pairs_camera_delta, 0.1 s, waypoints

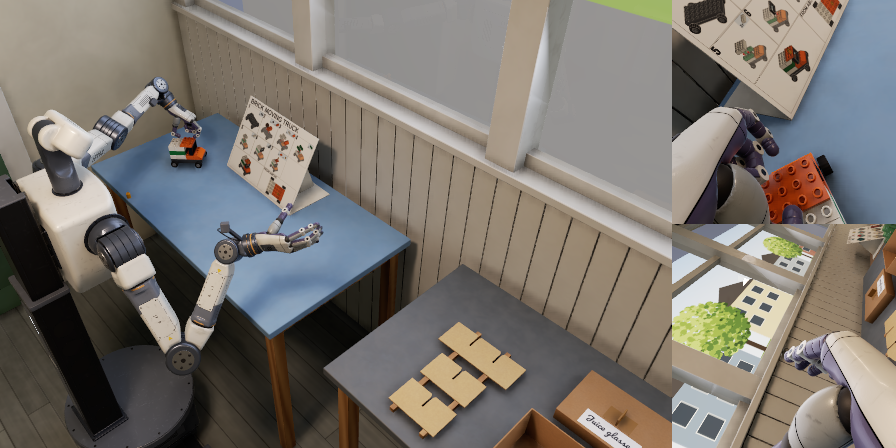R -91 -19 1638, 69 -68 23, 66 47 -59, 96, tips 15 -12 123, 21 106 124, 4 106 125, -13 107 122, -28 104 102. L -592 -339 2421, -1 89 46, -100 -5 8, 32, tips 15 -15 108, 16 -79 109, 6 -44 70, -10 -41 61, -21 -39 56. Base. Camera 1410, -2 -76 -65

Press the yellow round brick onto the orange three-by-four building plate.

R: position x=+0 y=+0 z=+1 rotation rx=+0.0 ry=-0.5 rz=-0.4 | L: position x=+0 y=+1 z=+1 grip=+5 thumb thumb_x=+1 thumb_y=+4 thumb_z=+8 index index_x=-1 index_y=-7 index_z=+9 middle middle_x=+0 middle_y=+1 middle_z=+4 ring ring_x=+0 ring_y=+2 ring_z=+3 little little_x=+0 little_y=+0 little_z=+4 | base forward=+0 left=+0 turn_left=+0.0
